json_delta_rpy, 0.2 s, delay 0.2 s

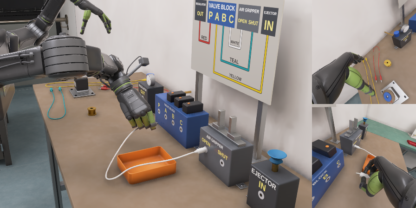R 527 -232 75, 37 7 -93, 17 -99 0, 2, tips 17 34 107, 18 57 108, 6 45 63, -10 43 56, -22 41 51. L 430 375 286, 0 0 -100, -100 0 0, 96, tips 15 12 123, 21 -106 124, 4 -106 125, -13 -107 122, -28 -104 102. Base. Camera 302 -1130 508, 24 90 -36, 97 -26 0

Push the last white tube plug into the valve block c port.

{"right": {"position": {"x": 14.1, "y": 0.7, "z": -2.7}, "rotation": {"roll": -0.3, "pitch": 0.1, "yaw": -0.6}, "grip": 0.00}}
